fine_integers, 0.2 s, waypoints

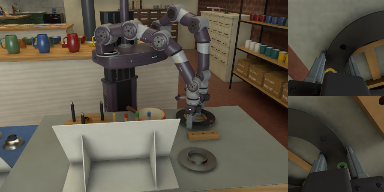R 479 65 15, 0 0 -100, 44 -90 0, 45. L 402 222 15, 0 0 -100, 42 -91 0, 44. Base. Camera 1247 -795 645, -75 54 -38, 59 81 -1
47933,6548,1469,-30552,-7160,36,4462,40209,22229,1481,-30669,-6729,29,4403,0,0,0

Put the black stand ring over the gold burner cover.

47920,6508,5955,-30596,-7110,39,3460,40269,22297,5987,-30695,-6658,-6,3409,-36,84,-6
